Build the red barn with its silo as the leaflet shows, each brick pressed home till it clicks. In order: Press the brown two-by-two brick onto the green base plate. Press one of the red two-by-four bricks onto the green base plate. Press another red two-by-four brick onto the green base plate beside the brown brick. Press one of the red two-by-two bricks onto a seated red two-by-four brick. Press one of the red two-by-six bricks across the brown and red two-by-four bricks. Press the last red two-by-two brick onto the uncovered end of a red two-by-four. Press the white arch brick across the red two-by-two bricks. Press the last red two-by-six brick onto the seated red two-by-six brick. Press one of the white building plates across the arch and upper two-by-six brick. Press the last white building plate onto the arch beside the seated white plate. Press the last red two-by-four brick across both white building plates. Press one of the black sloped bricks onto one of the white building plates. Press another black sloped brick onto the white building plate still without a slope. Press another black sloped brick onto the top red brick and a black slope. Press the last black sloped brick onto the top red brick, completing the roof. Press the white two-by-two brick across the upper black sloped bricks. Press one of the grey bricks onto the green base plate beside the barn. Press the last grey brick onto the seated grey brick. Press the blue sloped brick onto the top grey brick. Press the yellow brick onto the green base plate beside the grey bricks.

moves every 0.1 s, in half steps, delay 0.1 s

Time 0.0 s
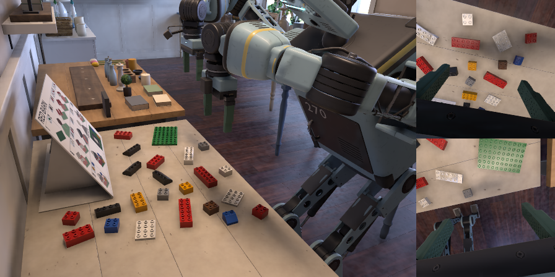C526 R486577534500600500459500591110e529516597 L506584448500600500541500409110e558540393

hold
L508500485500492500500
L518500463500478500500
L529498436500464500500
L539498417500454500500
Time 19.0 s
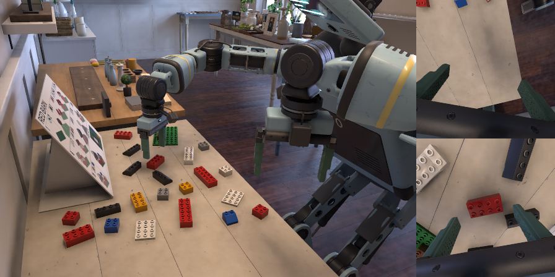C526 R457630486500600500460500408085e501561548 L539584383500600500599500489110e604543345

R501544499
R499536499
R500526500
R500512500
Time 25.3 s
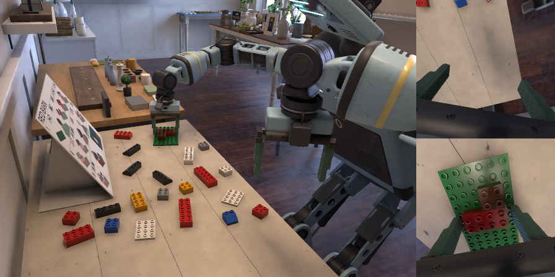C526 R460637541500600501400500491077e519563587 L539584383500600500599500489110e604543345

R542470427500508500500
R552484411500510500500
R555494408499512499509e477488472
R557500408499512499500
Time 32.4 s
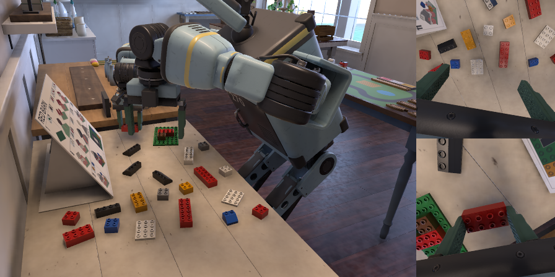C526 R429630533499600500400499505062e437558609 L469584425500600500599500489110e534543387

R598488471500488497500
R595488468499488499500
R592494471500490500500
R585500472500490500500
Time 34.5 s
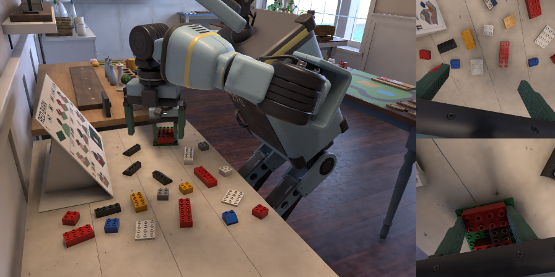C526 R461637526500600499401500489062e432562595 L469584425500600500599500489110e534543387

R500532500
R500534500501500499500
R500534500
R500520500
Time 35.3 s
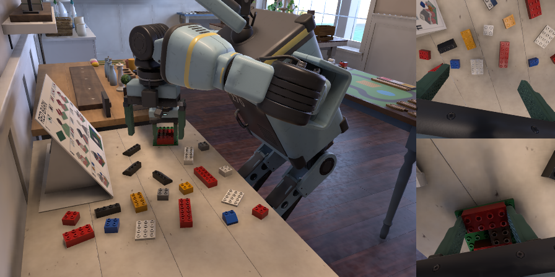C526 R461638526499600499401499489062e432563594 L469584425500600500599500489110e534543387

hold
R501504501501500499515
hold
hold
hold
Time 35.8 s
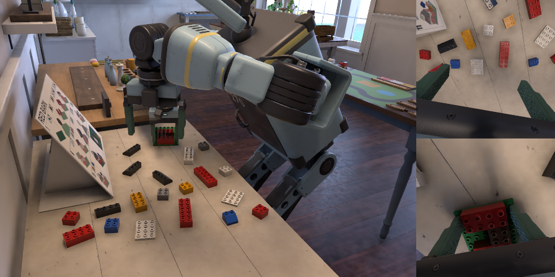C526 R461639526500600500401500489077e432563594 L469584425500600500599500489110e534543387

R499498501e500490500 L497502500500498500500
R496476501 L478512496501482504500
R486452502 L457524491501464507460
R461438505 L437536487504446510460
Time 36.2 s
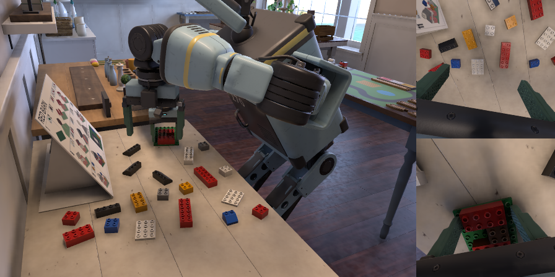C526 R461637526500600500401500489077e432561595 L467585425499600500600501494110e533544387

R437436511 L424544485505436514460
R420444515 L417546483506432516462
R413452516 L417546483508430515500e465516515
R411456518 L417546483511430515500e468516515
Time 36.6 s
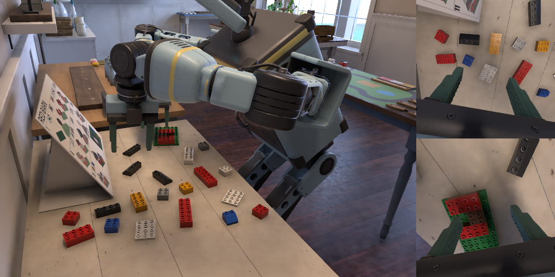C526 R449624528500600500401500489077e435555603 L452593421489599501592509537063e527548389

R411456518 L417544483513432515500
R410458516e509484516 L417544483515432516500
R410458516e507480507 L417544483516432515500
R410458516 L417548483518432514500
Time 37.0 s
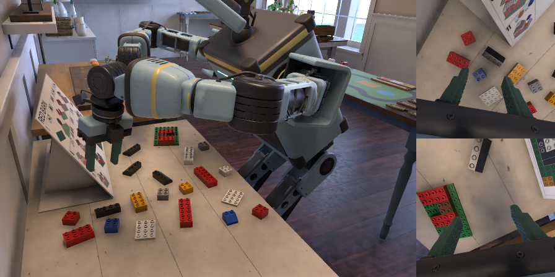C526 R430614532500600500401500489077e438552608 L435603418479598502561512579054e519552393

R411458518 L420552483519436515500
R413458516 L431570486518446514500
R417460515 L447582489514458509500
R433468512 L471576494508476506500
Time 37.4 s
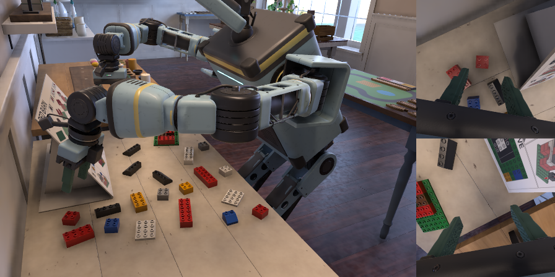C526 R410605535501600500401501489077e438549607 L418615414469595503518503598054e511560399

R450476510 L487560498504490504500
R474486504 L497532500
hold
hold
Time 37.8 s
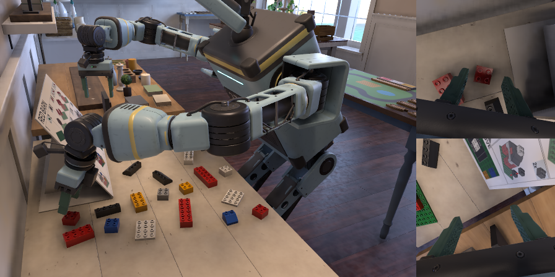C526 R399600537500600500401501489077e437548605 L414628413466594503507499600054e508567401

hold
L500518497499500499500
L502536496
L501544499
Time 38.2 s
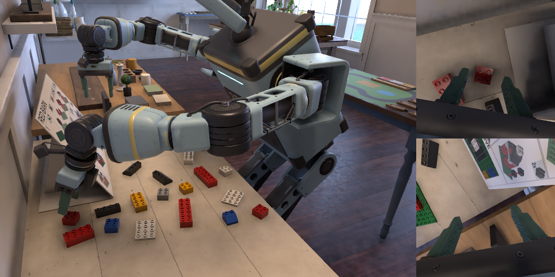C526 R399600537500600500401500489077e437548605 L414629413466594502507500600054e508568401

L500536500
L500528500
L500518500
L500510500
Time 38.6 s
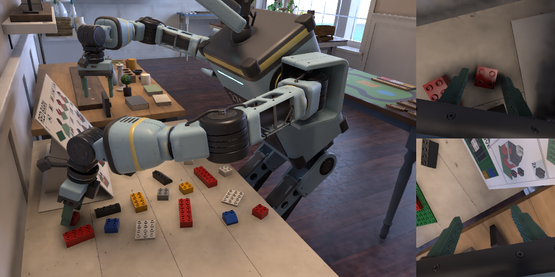C526 R399600537500600500401500489077e437548605 L414637413466594502507500600054e508572402

hold
hold
L500500500500500500460
L500500500500500500460
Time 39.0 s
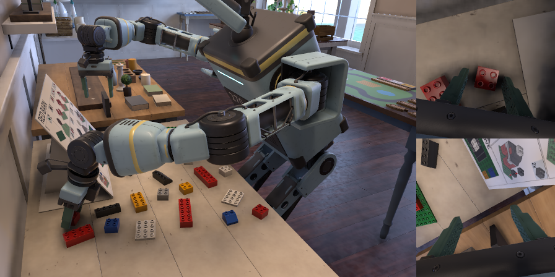C526 R399600537500600500401500489077e437548605 L414638413466594502507500600054e508572402

L500500500500500500460
L500500500500500500463
hold
hold
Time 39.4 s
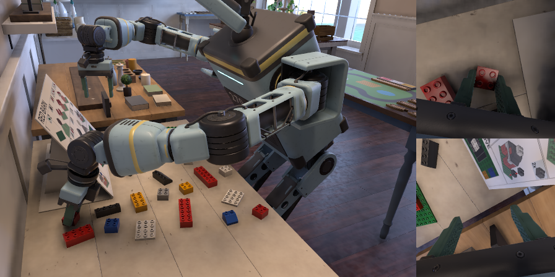C526 R399600537500600500401500490077e437548605 L414638413466594502507500600031e508572402

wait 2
L511482501504504499500
L524464503507510499500
L532454503507516499500
L536460510504520496500e527474476
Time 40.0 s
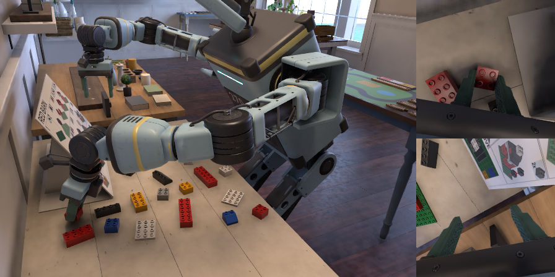C526 R399600537500600500401500489077e437548605 L418633413467594507512497599031e510571399

L537464515500524497500
L540470521496526496500
L541476525492528497500
L541478528489530497500
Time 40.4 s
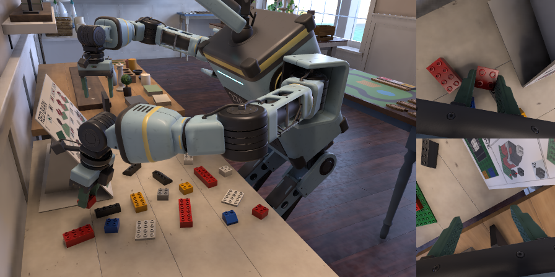C526 R399600537500600500401500490077e437548605 L426626417470595511529498596031e516566394

L539484532490530495500
L538486536493530495500
L535490542493530495500
L533492546496528496500
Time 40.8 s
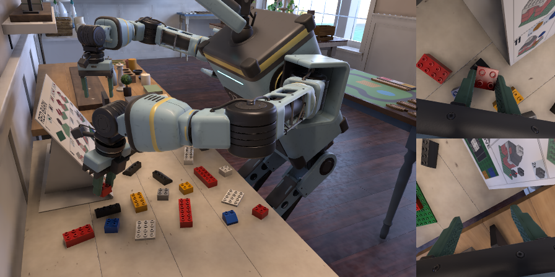C526 R399600537500600500401500490077e437548605 L434622424475596511550503587031e519563392

L528494550499526496500
L526496550500526497500
L524498551502526496500
L523498552503524497500
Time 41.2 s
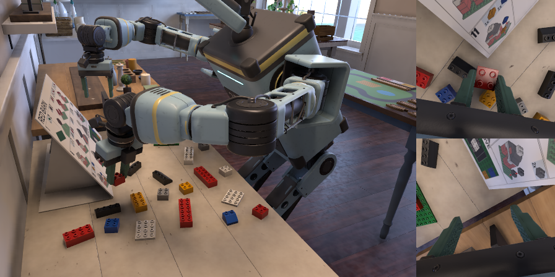C526 R399600537500600500401500490077e437548605 L440621434480597514566503575031e519562392

L518500553504524499500e488498508
Re501494501 L518502553506524497500e487496509
L517502555506522497500
L517500555506520497500
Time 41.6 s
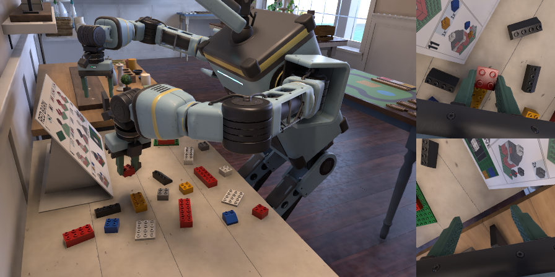C526 R399600537500600500401500490077e437548605 L444621446485597520579499562031e517562394

L517504555504520499500
L516502553506518500500
L516502553506516500500
L516502553506516500500
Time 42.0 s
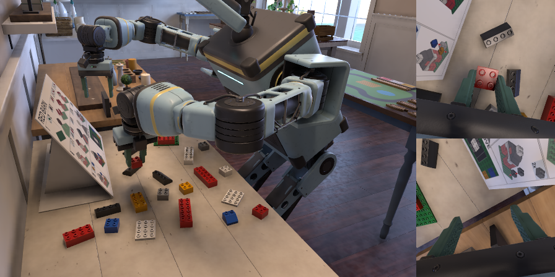C526 R399600537500600500401500489077e437548605 L448622458489596525587497550031e514563396

L516504553506514500500
L516504553504514502500
L516504553504512502500
L514502555501510501500
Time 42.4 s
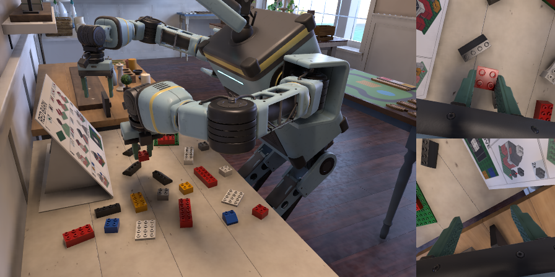C526 R399600537500600500401500489077e437548605 L451622469491595530591496540031e511564399

L513502553501508501500
L513504553501508501500
L514504552501508501500e479496522
L514504552501506501500
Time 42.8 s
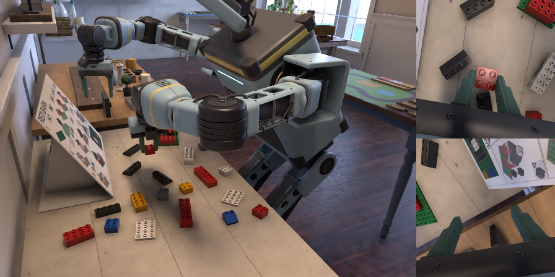C526 R399600537500600500401500490077e437548605 L454623481492595531594497534031e506565403

L514504552500504503500
L514506552500504503500
L514504552500506503500
L513504553
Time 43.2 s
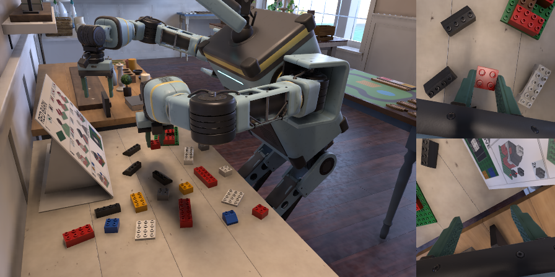C526 R399600537500600500401500490077e437548605 L457624492491595531595499531031e501565408

L513504553501504501500
L514506552501506501500
L514506552500508500500
L513506553500508500500
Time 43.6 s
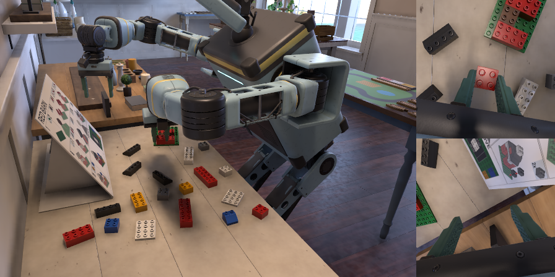C526 R399600537500600500401500490077e437548605 L460625503492594532596500527031e496566415

L513504553500508500500
L514506552500508500500e478496541
L514506552500508500500
L513506553501510501500
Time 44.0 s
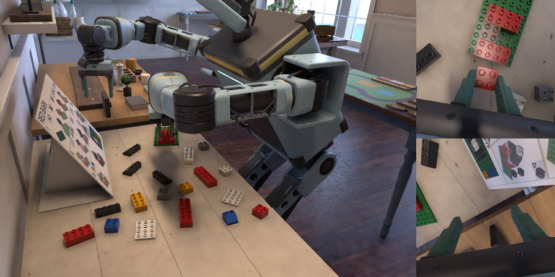C526 R399600537500600500401500490077e437548605 L463626514494594532598499521031e491566424

L513506550501510499500
L510504544501510499500
L506502527501506499500
hold
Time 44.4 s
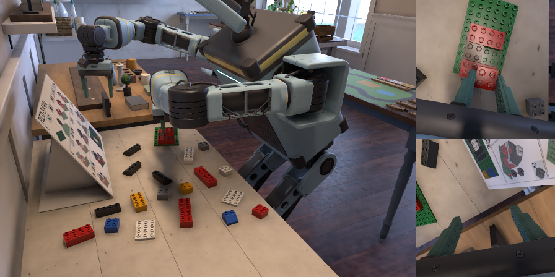C526 R399600537500600500401500490077e437548605 L465627525497594533599499514031e488567432

hold
hold
L501506499500502503500
L503514497501504504500
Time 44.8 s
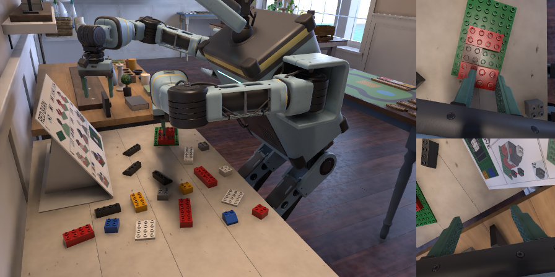C526 R399600537500600500401500489077e437548605 L465628525497594534599499514031e487568433

L503514497500504503500
L501512499
L500514500
L500518500
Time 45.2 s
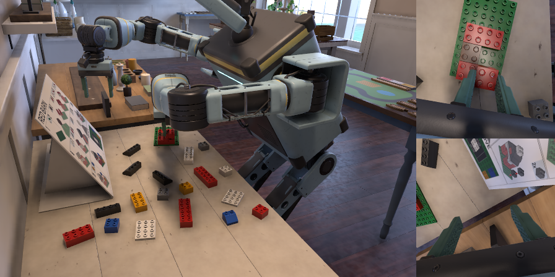C526 R399600537500600500401500490077e437548605 L465631525496594534599500511031e488569433

L500524503
L498534504
L500540506
L500532503
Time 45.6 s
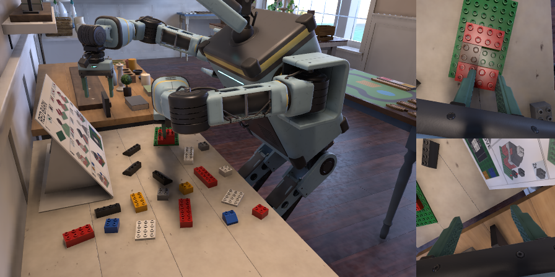C526 R400600537500600500401500489077e437548605 L465632525496594535599500511031e488571433

L500520500
L501508499
L501504499
hold
hold
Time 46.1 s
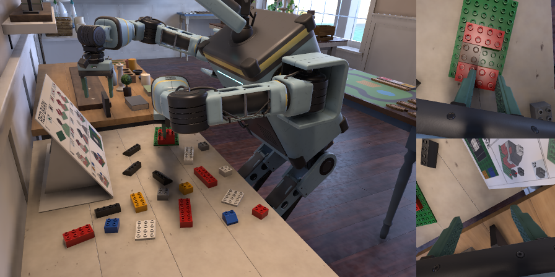C526 R399600537500600500401500490077e437548605 L465632525496594535599501511031e488570433

hold
L501504499499500499515
hold
hold
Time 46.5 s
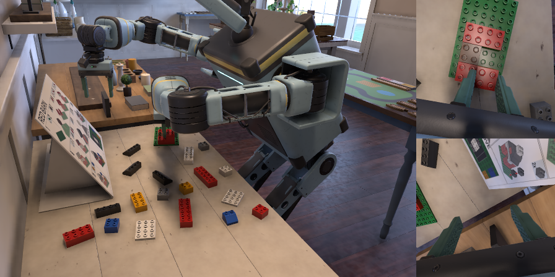C526 R399600537500600500401500490077e437548605 L465632525496594534599500511037e488570433

hold
L499498499
L500476492497500500500
L504454478
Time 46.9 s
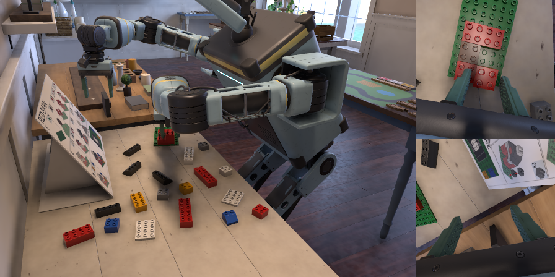C526 R399600537500600500401500490077e437548605 L465632524496594534599500511046e488570433

L512458444494500500500
L518476412492498500500e531470432
L520492393490498498500e541476420
L522502389490500498509e548484419
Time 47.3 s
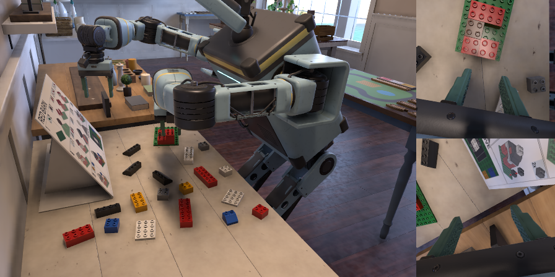C526 R399600537500600500401500489077e437548605 L468624511496596529599501512046e491564424

L522506386489500497500e552490424
L522508386487500498500e559490423
L522508386489500499500e563492430
L520506388489500499500e569490430
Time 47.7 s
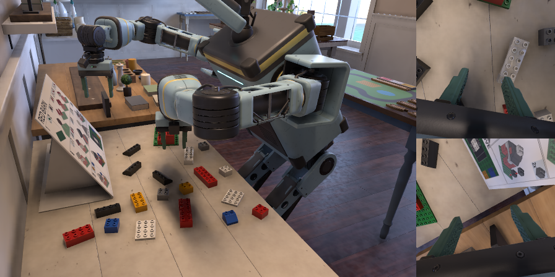C526 R399600537500600500401500490077e437548605 L473625486497598522599501512055e503562407

L522506386489500497500e571496436
L522504386489500497500e574494445
L523506388487500498500e577494448
L522506386489500499500e579496453
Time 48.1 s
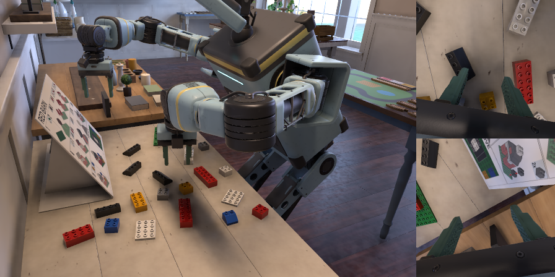C526 R399600537500600500401500490077e437548605 L478626462498599514599500512055e519560393

L523508388490500498500e580498460
L520504388487500498500
L520506388487500498500
L521508392490500498500
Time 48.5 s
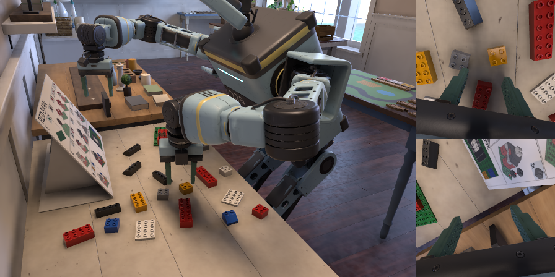C526 R400600537500600500401500489077e437546605 L483628438499600506599500512055e536559384

L516502410492500500500
L514502434492500500500
L506502465
hold
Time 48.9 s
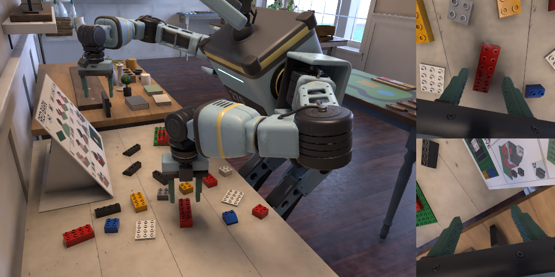C526 R400600537500600500401500489077e437547605 L487628421500600500599500512055e549560380

hold
hold
L500518503
L500536506
